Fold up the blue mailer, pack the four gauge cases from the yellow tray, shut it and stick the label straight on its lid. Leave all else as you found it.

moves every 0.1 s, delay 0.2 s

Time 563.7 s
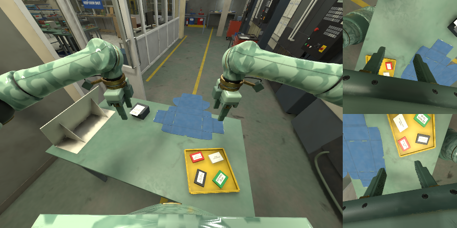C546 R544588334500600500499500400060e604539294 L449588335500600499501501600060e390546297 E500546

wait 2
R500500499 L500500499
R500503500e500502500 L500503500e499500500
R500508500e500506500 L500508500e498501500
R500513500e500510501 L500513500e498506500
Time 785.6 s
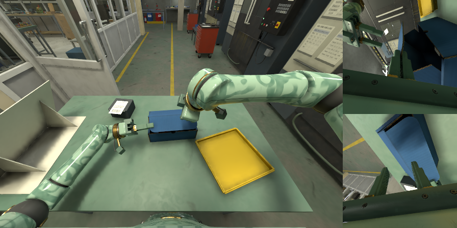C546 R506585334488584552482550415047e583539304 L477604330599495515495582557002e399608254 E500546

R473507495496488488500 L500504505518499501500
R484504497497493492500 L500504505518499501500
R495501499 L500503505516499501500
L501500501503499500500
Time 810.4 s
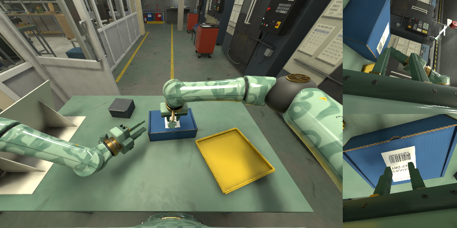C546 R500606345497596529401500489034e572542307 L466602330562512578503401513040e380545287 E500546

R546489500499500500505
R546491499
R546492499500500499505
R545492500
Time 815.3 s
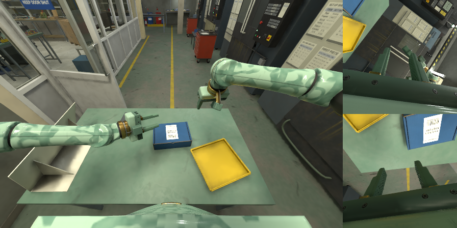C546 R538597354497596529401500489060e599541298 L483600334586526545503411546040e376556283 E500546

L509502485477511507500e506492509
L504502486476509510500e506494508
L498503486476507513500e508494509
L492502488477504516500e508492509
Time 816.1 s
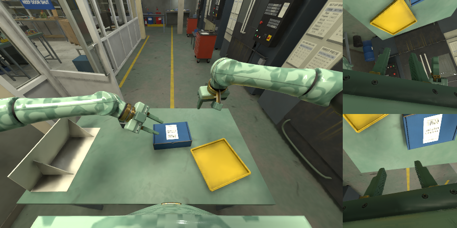C546 R538597354497596529401500489060e599541298 L482602324571570496537468587040e382549290 E500546

L472494503488492524500e507493507
L470491506492490523500e506491506
L470489508495489522500e508490507
L471488510497489521500e507491506
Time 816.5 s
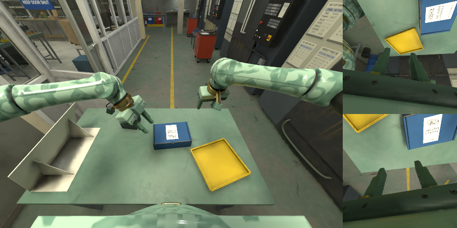C546 R538597354497596529401500489060e599541298 L469599325543590490531496595040e385545293 E500546

L473487510499489519500e506492505
L475486510501490517500e505493504
L477486510502491515500e504494503
L480487510502491513500e504495503
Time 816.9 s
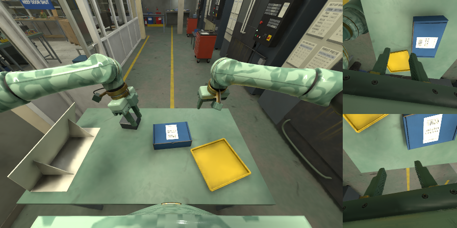C546 R538597354497596529401500489060e599541298 L459594330521598493517504599040e387542295 E500546

L484489509503493510500e504496503
L489491506503495508500e504497503
L492493504502496505500e503497502
L496496502501498503500e500498500
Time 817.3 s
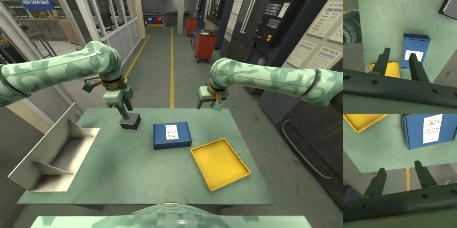C546 R538597354497596529401500489060e599541298 L450588334503600499503501600040e389540296 E500546

L498498500
hold
hold
hold
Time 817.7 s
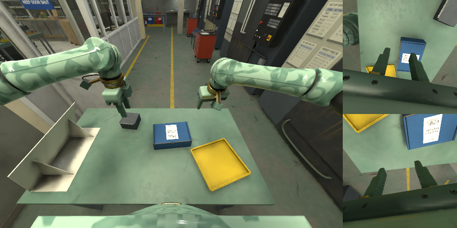C546 R538597354497596529401500489060e599541298 L449587335500600500502500600040e389539296 E500546

B499501497
B497503488
R500499499 B494506476
B491509464
B488511453
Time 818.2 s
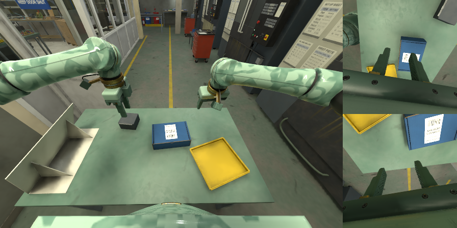C546 R538597354497596529401500489060e599541297 L449587335500600500502500600040e389539296 E500546

B486514444
B484516436
B483517430
B482519426
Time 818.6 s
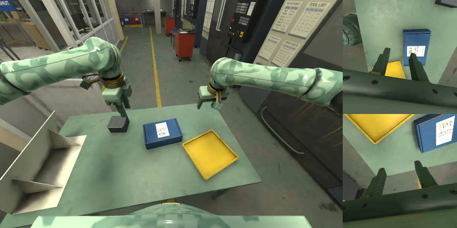C546 R538597354497596529401500489060e598541301 L449587335500600500502500600040e388539295 E500546

B481520424
B481519424
B482518426
B483518430
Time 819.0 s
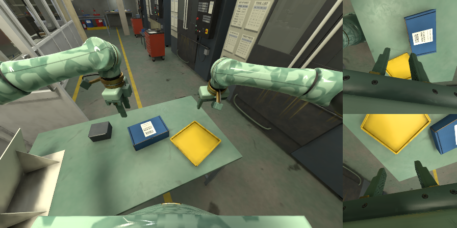C546 R538597354497596529401500489060e598541302 L449587335500600500502500600040e388539294 E500546

B484516436
B486514444
L500500500 B488512453
B491509463
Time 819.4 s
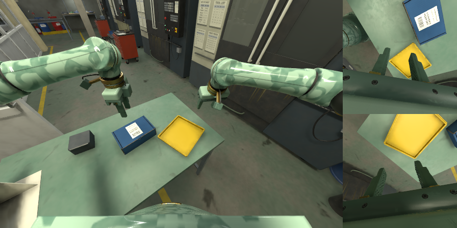C546 R538597354497596529401500489060e600541298 L449587335500600500502500600040e389539296 E500546

B493506474
B496503487
hold
hold
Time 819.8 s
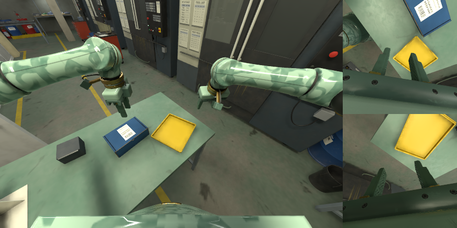C546 R538597354497596529401500489060e600541298 L449587335500600500502500600040e389539297 E500546

hold
hold
hold
L482499485498504501500
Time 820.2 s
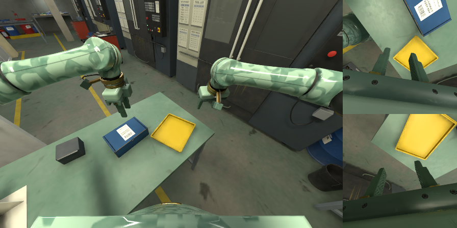C546 R538597354497596529401500489060e600541297 L449587335500600500502500600040e389539296 E500546

L463500472496507502503
L455500466495508502500
L455499465495508502500
L456499465495508503500
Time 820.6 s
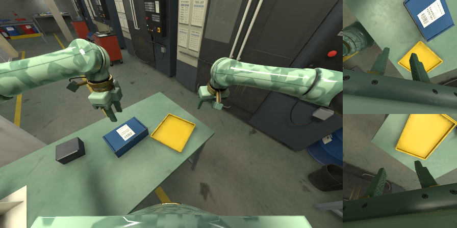C546 R538597354497596529401500489060e600541298 L436587326498600496510505599043e379539287 E500546

L457500466494509503503
L457502466494509503500
L456504466495508503500
L456507466495508503500
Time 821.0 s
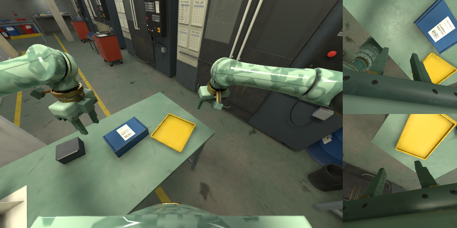C546 R538597354497596529401500489060e599541298 L417588311493599489522512597046e367539271 E500546

L456509467494509503503
L457511468494509503500
L457512467494508503500
L457512467495508503500
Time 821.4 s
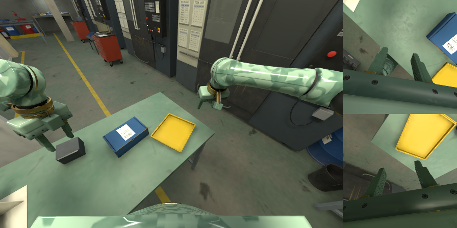C546 R538597354497596529401500489060e600541298 L399592297488598483534521592049e359542252 E500546

L457513467495509503503
L458513467495509503500
L458512467495508503500
L457512468495508503500
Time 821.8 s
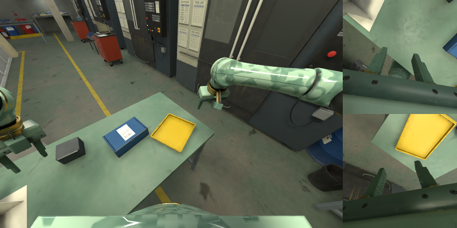C546 R538597354497596529401500489060e600541298 L380597283482596477544529585052e357542232 E500546

Re500500499 L457513468494508503503e506505462
L457512468495508503500e506509464
L457512468495509503500e509509465
Re500503500 L457512468495509503500e510510468
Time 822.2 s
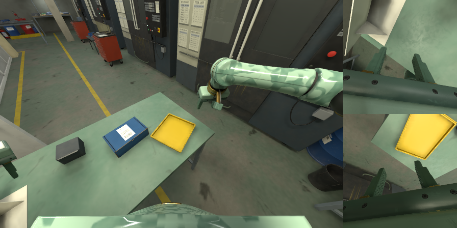C546 R538597354497596529401500489060e600541298 L361603269475593473553537577055e359544215 E500546

L457511468495508503503e512512471
L457512468495508503500e513516472
L457512468495508503500e513519477
L457512469495509503500
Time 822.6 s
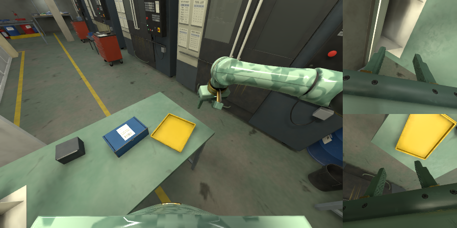C546 R538597354497596529401500489060e600541298 L343608256469590469561544566058e364549201 E500546

L460511471496508503500
L476506482498505502500
L492502494
hold
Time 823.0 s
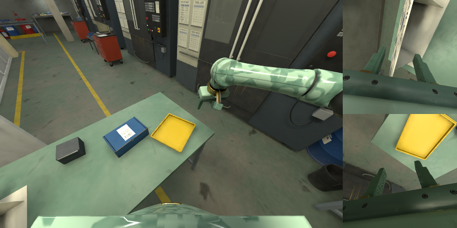C546 R538597354497596529401500489060e600541298 L327613244463587467566549557058e369556194 E500546

L500499501
hold
hold
L497509497e502509500
L494519494e504513498
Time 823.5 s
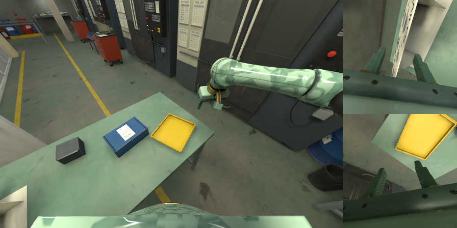C546 R538597354497596529401500489060e600541298 L327613244462587468566550557058e369556194 E500546

L492523492e504511498
L492522492e503509499
L493522492e504510498
L494521493e503508499
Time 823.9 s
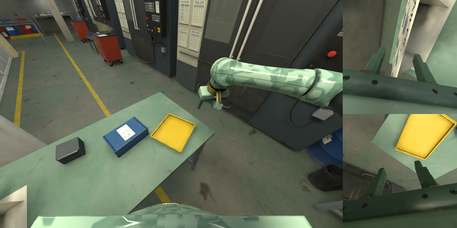C546 R538597354497596529401500489060e600541298 L324621242463587467566550557058e370561194 E500546

L497512496e502506500
L499503498
L500500500500500501500
L500499500500500501492
